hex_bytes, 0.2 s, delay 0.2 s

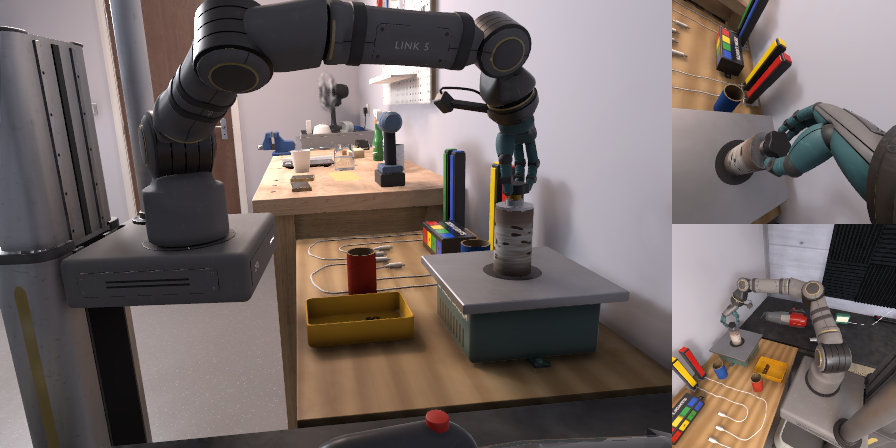R 258 126 697, 0 100 -1, 67 0 75, 39, tips 12 15 104, 18 66 105, 3 66 105. Base. Camera 365, -1 24 97, 100 5 0

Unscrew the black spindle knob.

7FD80880C80A805D596F98008008008007F1801800800800800800800
